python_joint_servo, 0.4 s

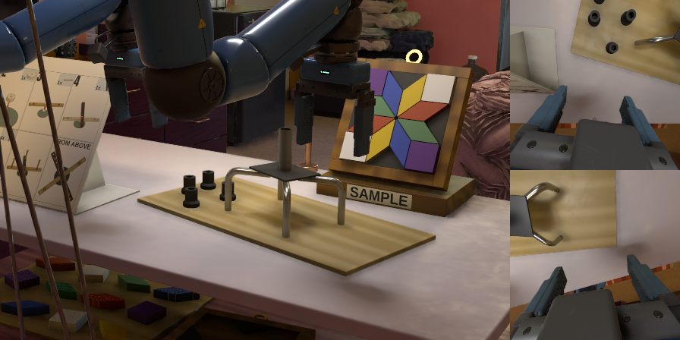R joints 11 6 109 0 -114 -1, 451 -289 189, 1 0 -100, -17 -98 -1, 94. L joints -18 5 107 1 -105 10, 465 83 181, 12 -7 -99, -15 -99 5, 83. Torso joints 802. Base. Camera -684 -808 478, 84 48 -26, 50 -86 2
right.servo_j([0.198, 0.097, 1.898, 0.007, -1.986, -0.022])
right.gripper.move(0.094)
left.servo_j([-0.320, 0.093, 1.872, 0.024, -1.829, 0.177])
left.gripper.move(0.083)
torso.move(0.802)
base.move(0.000, 0.000, 0.000)

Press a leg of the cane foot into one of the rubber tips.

right.servo_j([0.077, 0.209, 1.770, 0.042, -1.992, 0.378])
left.servo_j([-0.294, 0.038, 1.892, 0.102, -1.595, -0.072])
left.gripper.move(0.014)
